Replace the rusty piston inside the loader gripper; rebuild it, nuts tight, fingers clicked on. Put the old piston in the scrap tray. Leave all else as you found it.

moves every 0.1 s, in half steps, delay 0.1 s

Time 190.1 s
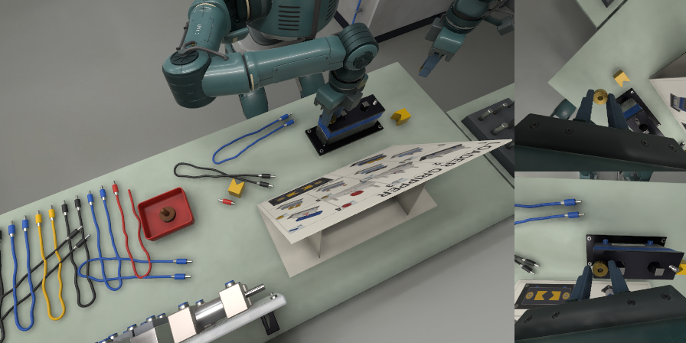C566 R541641348500600500571500570030e466588335 L603631378500600500450500413024e647586438

R500500500498384500500
R500500500500382500500
R500500500500382500500
R500500500498382500500
R500500500498382500500e500508498
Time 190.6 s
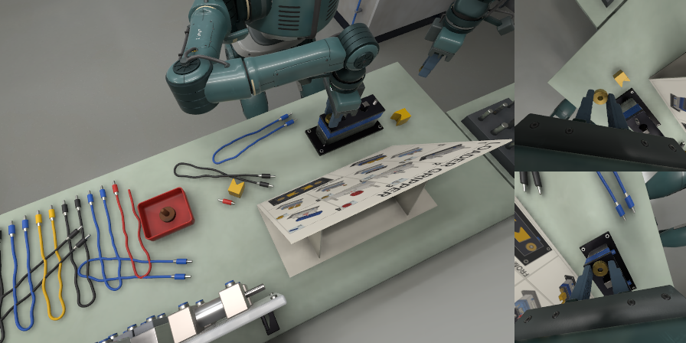C566 R541641348500600500475500597030e467592334 L603631378500600500450500413024e647586438

R500502500500382500500
R500500500500382500500
R500500500500384500500
R500500500498384500500
R500500498498384500500e502504500
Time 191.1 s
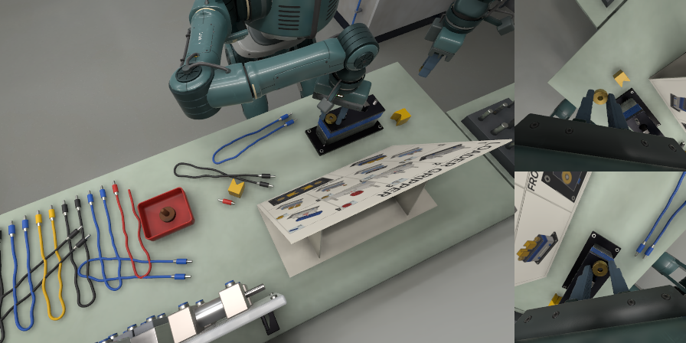C566 R541641348500600500404500527030e467595334 L603631378500600500450500413024e647586438

R500500500500384500500
R500500500500384500500
R500502500500382500500
R500500500498382500500
R500500500498384500500
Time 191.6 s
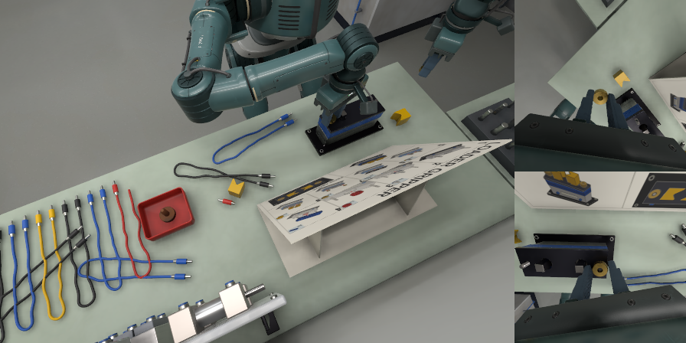C566 R541641348500600500428500430030e468598334 L603631378500600500450500413024e647586438

R500500500498382500500
R500500500500390500500e500502500
R498500500500430500500
hold
R500500500500496500500
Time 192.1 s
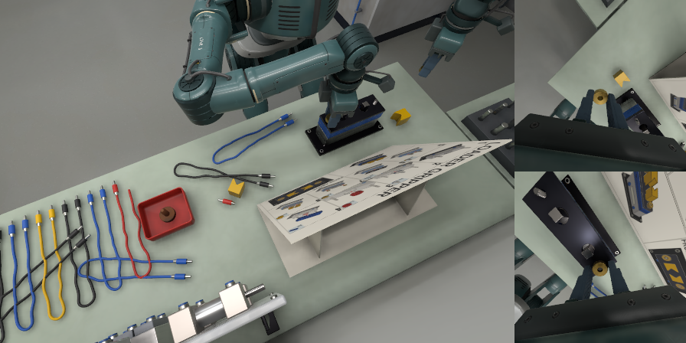C566 R541641348500600500504500400030e468599333 L603631378500600500450500413024e647586438

R502500500500500500470
hold
R500500500
hold
hold
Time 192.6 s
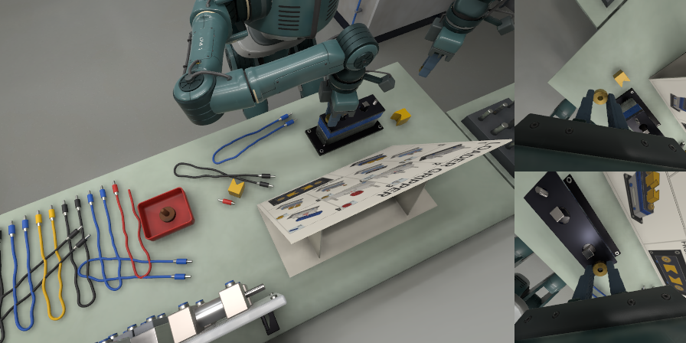C566 R541641348500600500504500400024e468599333 L603631378500600500450500413024e647586438

hold
R500500498500546500500
R500500498500592500500
R500500498500616500500
R500500498500620500500
R500500498502620500500
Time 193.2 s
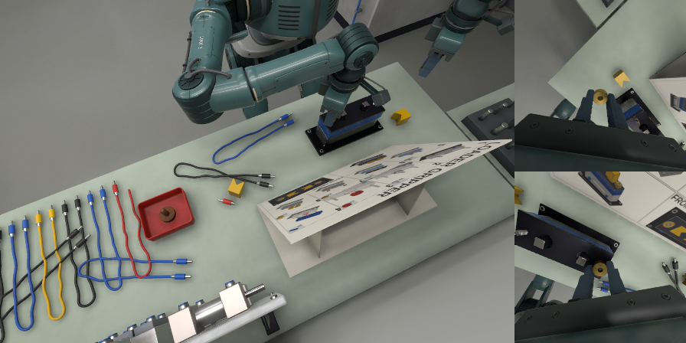C566 R541641348500600500445500416024e468598334 L603631378500600500450500413024e647586438

R500500500502618500500
R500500500502618500500e494486501
R500500500502618500500
R500500500502616500500
R500500500502618500500
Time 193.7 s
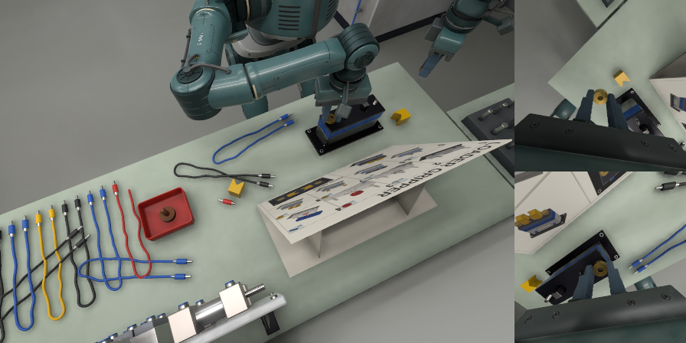C566 R541641348499600500400499506024e468596334 L603631378500600500450500413024e647586438

R500500500500618500500
R500500500500618500500
R500500500500616500500e492484502
R500500500500616500500
R500500500500616500500
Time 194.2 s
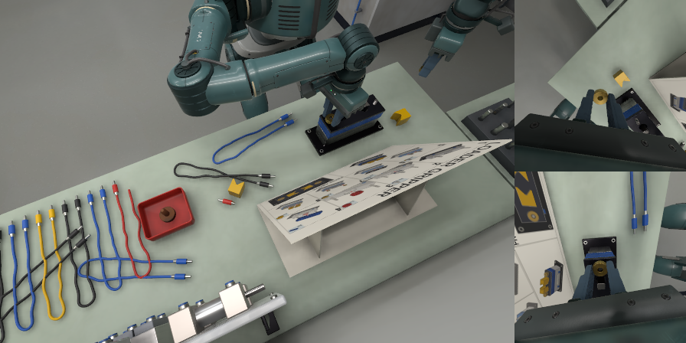C566 R541641348500600500455500590024e467593334 L603631378500600500450500413024e647586438

R500500500500616500500
R500500500500618500500
R500500500502618500500
R500500500502618500500e499482504
R500500500502618500500
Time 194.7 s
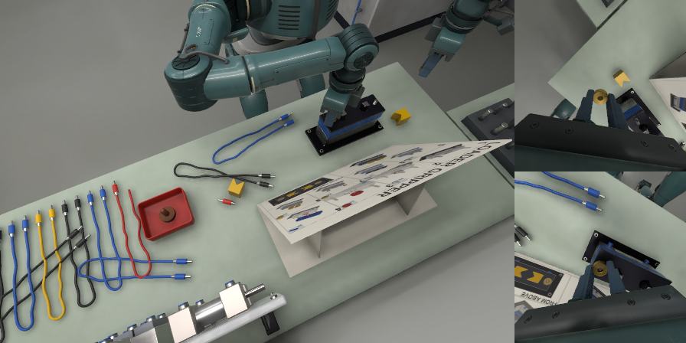C566 R541641348500600500555500584024e467590335 L603631378500600500450500413024e647586438

R500500500502618500500
R500500500502616500500
R500500500502616500500
R500500500502616500500
R500500500500616500500e499478506
